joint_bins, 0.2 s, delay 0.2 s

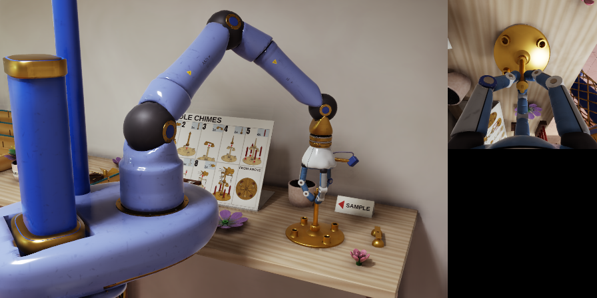R joints -27 49 -40 99 41 48 142, 543 -12 115, -1 0 -100, -99 -12 1, 8, tips 0 -12 146, 11 5 147, -9 6 146. Torso joints 584. Base. Camera -344 -932 598, 52 81 -27, 85 -53 1

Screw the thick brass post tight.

128 128 128 128 128 128 128 27 128 125 128 130 129 128 126 129 128 128 128 128 128
